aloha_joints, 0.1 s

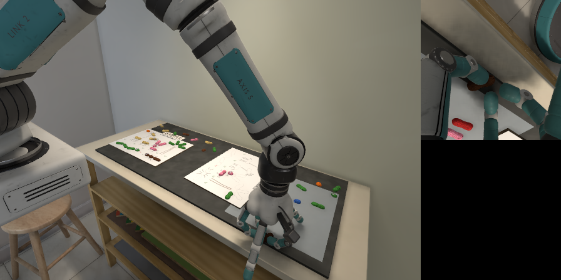R joints 54 43 99 0 38 -133, 381 -444 17, -1 0 -100, 19 98 0, 20, tips 0 -18 133, 112 -36 129, 11 15 133, -10 15 132, -112 -36 130. Torso joints 669. Base. Camera -5 -543 453, 74 52 -43, 58 -81 3
[0.943, 0.756, 1.733, -0.007, 0.655, -2.320, 0.13, 0.000, -0.018, 0.133, 0.112, -0.036, 0.129, 0.011, 0.015, 0.133, -0.010, 0.015, 0.132, -0.112, -0.036, 0.130, 0.669, 0.000, 0.000, 0.000]

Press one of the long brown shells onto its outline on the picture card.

[0.943, 0.768, 1.731, -0.007, 0.645, -2.320, 0.13, 0.000, -0.018, 0.133, 0.113, -0.037, 0.129, 0.011, 0.015, 0.133, -0.011, 0.015, 0.133, -0.113, -0.036, 0.129, 0.669, 0.000, 0.000, 0.000]
